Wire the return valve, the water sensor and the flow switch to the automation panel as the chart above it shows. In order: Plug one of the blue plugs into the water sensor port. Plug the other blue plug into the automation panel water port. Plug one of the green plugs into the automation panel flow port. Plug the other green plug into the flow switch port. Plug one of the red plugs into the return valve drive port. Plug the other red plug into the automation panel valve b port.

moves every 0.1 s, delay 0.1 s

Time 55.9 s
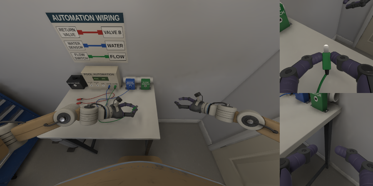C549 R563624340446549568580505560028t500477646i500522647e634571250 L493616322574549545557488419008t500513645i500488646e387584271 E500549

R461493476505508514500 L506497506493486488500t500485493i500522489
R459493475505508515500 L506497506493486488500t500489496i500517493
R458492475506507515500 L506497505493487487500t500487494i500520490e510514492
R458492475506507515500 L506496505493488487500t500488495i500519492e511513492
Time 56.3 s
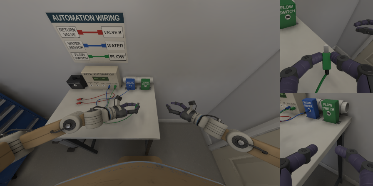C549 R544621329445531578583520551028t500477646i500522647e626586241 L496615326572541556569466436008t500513646i500488646e392591266 E500549

R459493475506507515500 L506497505493488487500i500518492e513514490
R458492475507507515500 L506497505492488486500t500489495i500517492
R457492477507506515500e455533478 L506497505492488486500t500486494i500521490
R457493484507505514500e454529485 L506497506493488486500t500487494i500520490
